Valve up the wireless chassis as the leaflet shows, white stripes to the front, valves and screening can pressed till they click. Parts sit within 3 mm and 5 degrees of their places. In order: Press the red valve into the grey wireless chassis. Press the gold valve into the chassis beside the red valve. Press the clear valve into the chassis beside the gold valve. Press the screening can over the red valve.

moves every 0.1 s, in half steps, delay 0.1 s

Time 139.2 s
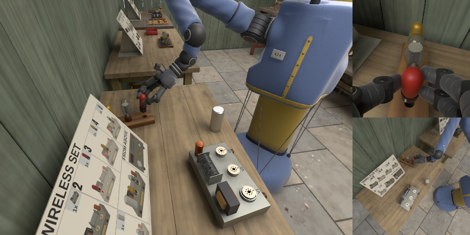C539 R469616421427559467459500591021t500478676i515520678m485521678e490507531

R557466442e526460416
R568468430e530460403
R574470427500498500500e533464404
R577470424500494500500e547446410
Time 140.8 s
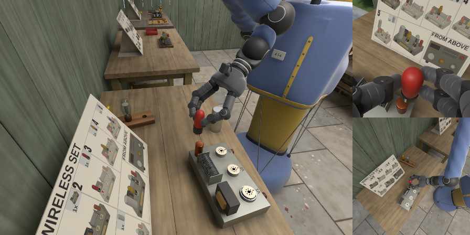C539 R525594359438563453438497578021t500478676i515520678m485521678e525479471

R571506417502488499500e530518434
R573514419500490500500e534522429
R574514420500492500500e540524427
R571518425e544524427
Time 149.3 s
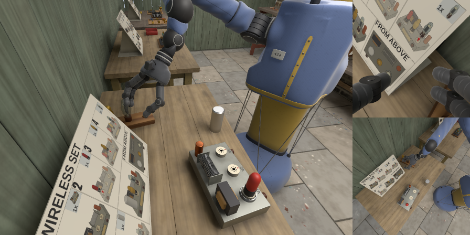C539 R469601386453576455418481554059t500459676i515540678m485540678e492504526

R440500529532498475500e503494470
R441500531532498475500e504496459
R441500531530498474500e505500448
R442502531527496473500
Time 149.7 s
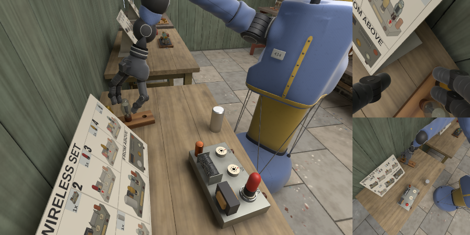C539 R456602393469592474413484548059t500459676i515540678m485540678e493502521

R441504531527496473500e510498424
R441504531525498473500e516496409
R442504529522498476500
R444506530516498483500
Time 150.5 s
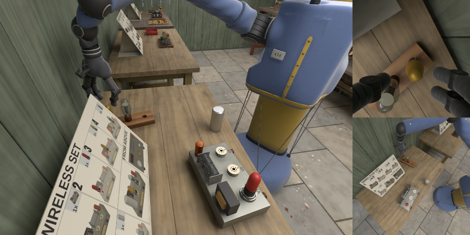C539 R432607406501600499409501542059t500459676i515540678m485540678e496504497

hold
hold
hold
hold
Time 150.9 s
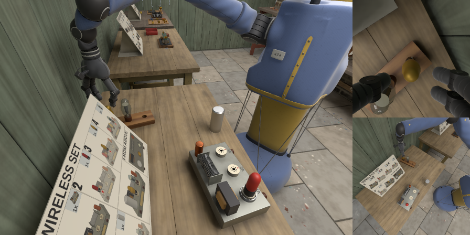C539 R431608406500600500409500541059t500459676i515540678m485540678e496505496

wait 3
R506510500t500505500i500495500m500496500
R509526501500498500500
R508538504t500505500i500495500m500496500
R503540503t500505500i500495500m500496500
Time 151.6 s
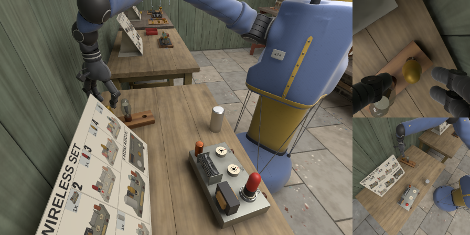C539 R432611406500600500409500541053t500462676i515537678m485538678e495506497

R503534501t500505500i500495500m500496500
R504524501t500505500i500495500m500496500
Rm500496500
R504500499t500501500i500499500m500500501
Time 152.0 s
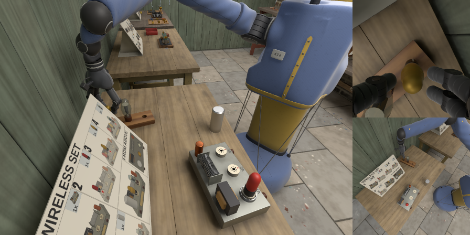C539 R432619407500600501409500541042t500468676i515531678m485533678e493510498

R504496499t500506498i500496499m500496499
Rt500500501i500499500m500498500
Rt500504499i500497499m500496499
Rt500503501i500496501m500496501
Rt500504500
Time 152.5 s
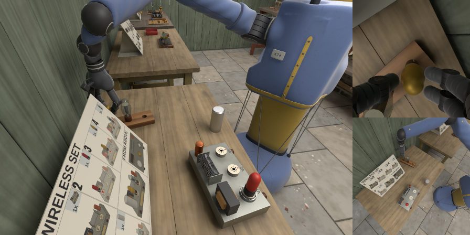C539 R432619407500600500409500541034t500472676i515528677m485529677e493510498

Rt500503501i500496501m500496501
Rt500504500i500495500m500495500
Rt500505500i500494500m500494500
Rt500501500i500499500m500494500
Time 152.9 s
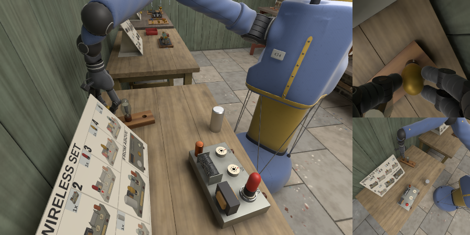C539 R432619407500600500409500541025t500476677i515523679m485524678e493510498

Rt500505498i500495498m500496498
Rt500517493i500486495m500488495
Rt500524490i500482493m500484493
R502494499m500484494
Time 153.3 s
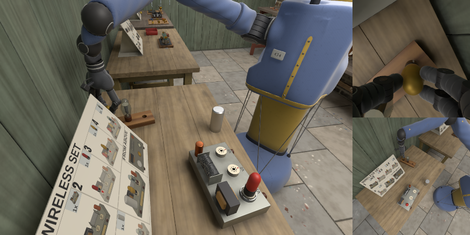C539 R432619407500600500409500541021t500478676i515521678m485522678e493510498

R502486499
R504478501t500521491m500483494
R504466501i500482493
R503460501
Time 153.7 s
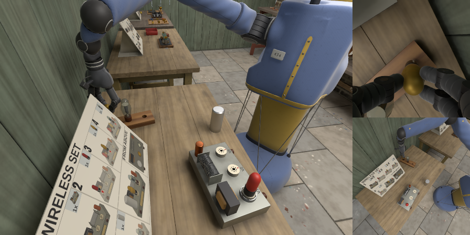C539 R432616407500600500409500541021t500478676i515521678m485522678e493509498

R503462501
R504474501
R504484499
R502492499
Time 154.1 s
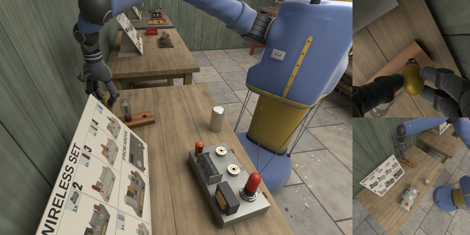C539 R432610407500600500409500541021t500478676i515521678m485522678e495506498

hold
hold
R510480497
R520462490500504500500
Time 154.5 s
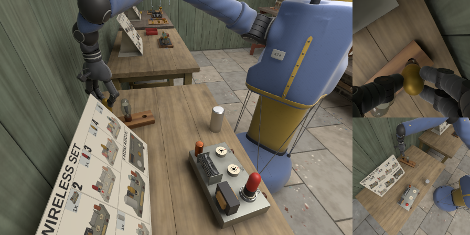C539 R432610407500600500409500541021t500478676i515521678m485522678e495506497

R539448477500514500500e517478486
R556444464500528500500e528464477
R568448456500544500500t500523490i500481493m500482494e526470475
R568456458500556500500t500526488i500479492m500480492e514488479
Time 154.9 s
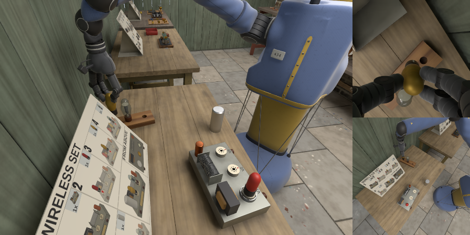C539 R441599401500600500416500554020t500478676i515521678m485522678e499499496

R561466462500562500500t500528486i500477490m500478491e509496481
R556466464500562500500t500530485i500476490m500477490e518486476
R558468465500562500500e521482473
R560468464500562500500t500529486e523478474
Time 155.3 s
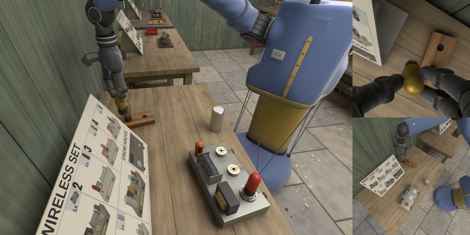C539 R453592393500600500448500585020t500479676i515521678m485522678e503495493

R560472464500564500500e519486473
R560472464499564498500e521484473
R558474465499562498500e523484474
R558470465500562500500e527480473
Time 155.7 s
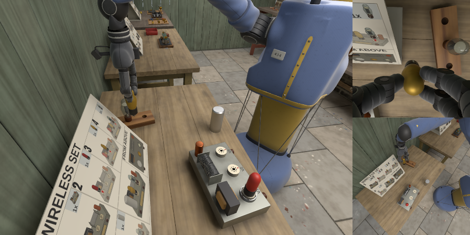C539 R465587385500600500492500600020t500479676i515521678m485522678e508490488

R561474466500564500500e523484474
R563474466500564500500e525482473
R561476468500562500500e524484476
R561478468500562500500e520492477
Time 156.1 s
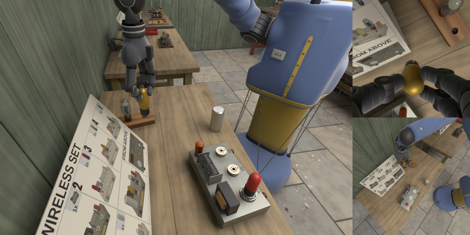C539 R478582378500600501538500592020t500479676i515521678m485522678e514484484

R564480470497562499500e521490479
R566482469497562499500e517494480
R569486472500562500500e516492478
R569496472500564500500e514496477
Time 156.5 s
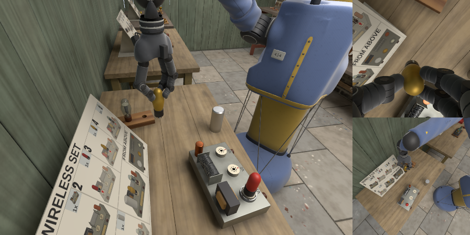C539 R491579371500600500576500566020t500479676i515521678m485522678e518481480

R567502473499564498500e508504479
R565508473499562498500e512502477
R564512472499562498500e509506474
R566512469499562498500e502514472
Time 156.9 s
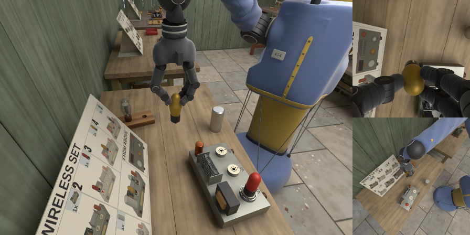C539 R507580365500600500598500519020t500479676i515521678m485522678e522479475

R566514469499564498500e508510472
R565514467498564501500e509510470
R563516468498562501500e501522468
R561516468499562498500e504518467
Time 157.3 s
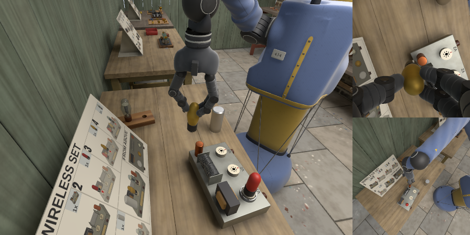C539 R518583359500600500597500478020t500479676i515521678m485522678e524480471

R561518468499562498500e512512465
R563516466500562500500e510518463
R563520466498562501500e511518463
R563524466497562499500e515514462
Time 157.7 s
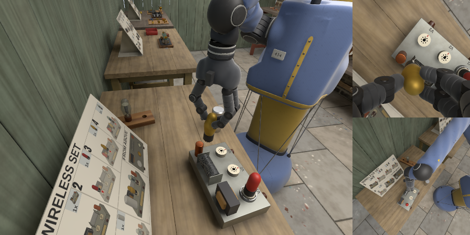C539 R531588352500600500577500437020t500479676i515521678m485522678e526483463

R566526465497558499500e514520458
R570530461499552498500
R562532464499536498500
R550532472500520500500
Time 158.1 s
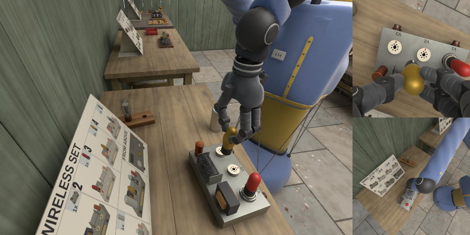C539 R545594344501600500546499411020t500479676i515521678m485522678e530487455

R534528483498510501500
R522524489t500527488i500477491m500478492
R510512497t500522491i500481493m500482494
Rt500520491i500482493m500484494
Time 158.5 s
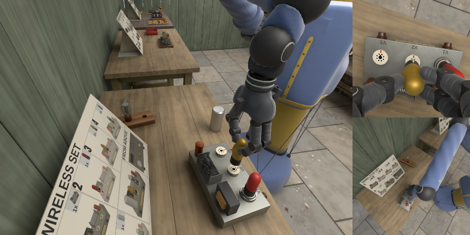C539 R551600340500600499540499408020t500479676i515521678m485522678e530492449

Rm500483494
hold
R504500499
R501506497499500498500
R501514497
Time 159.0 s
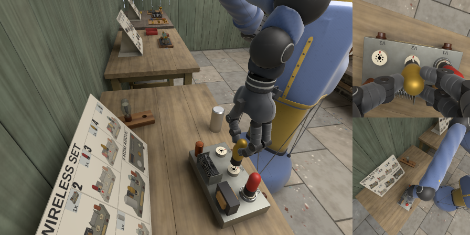C539 R551601340500600499540499408020t500479676i515521678m485522678e530493449

R500520500499500498500
R502522499499498498500e492514494
R504516499
R504510501
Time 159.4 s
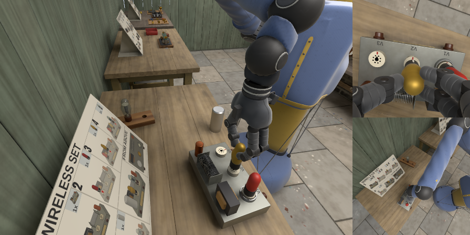C539 R551605340502600499540498408020t500479676i515521678m485522678e528495448

R503504501
hold
hold
hold
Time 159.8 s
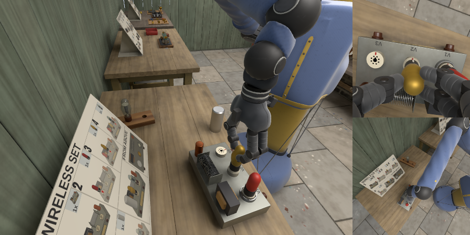C539 R551607340502600498541498409020t500479676i515521678m485522678e528496448

R503500501
R503504501
R502508499
R504508499
R504508499
